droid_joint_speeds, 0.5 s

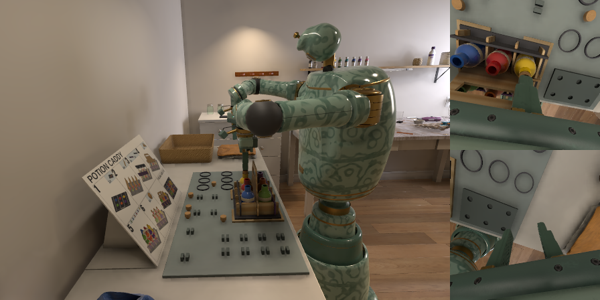R joints 107 53 -98 125 126 -104 70, 398 -211 183, -1 0 -100, 57 -82 -1, 42. L joints 98 25 -96 117 119 -102 123, 389 61 143, 0 0 -100, -1 -100 0, 0. Torso joints 305. Base. Camera 470 970 496, -1 -95 -30, -100 1 -3

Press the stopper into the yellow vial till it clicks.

[0.00, 0.00, 0.00, -0.01, 0.00, 0.00, -0.01, 0.62, -0.10, 0.00, 0.01, -0.02, -0.09, -0.01, -0.01, 1.00, 0.000, 0.000, 0.000, 0.000]
